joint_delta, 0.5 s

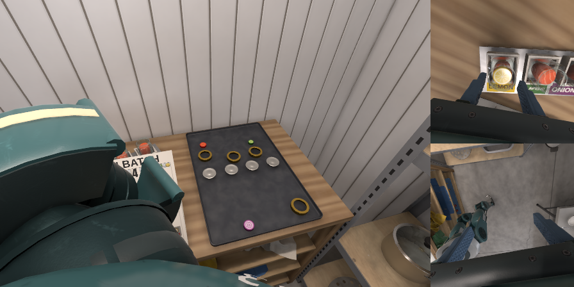R joints 77 140 -43 135 -54 108 -155, 113 -427 437, 0 0 -100, -34 -94 0, 110. L joints 112 129 -119 57 -95 73 9, -23 751 100, 0 -1 -100, 97 -24 0, 58. Torso joints 500. Base. Head 50 42. Camera 83 64 635, 48 57 -67, 77 -64 0

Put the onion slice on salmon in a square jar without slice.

R498499504498503502501500 L428522580650491546605492 T498 B500500500 E499500
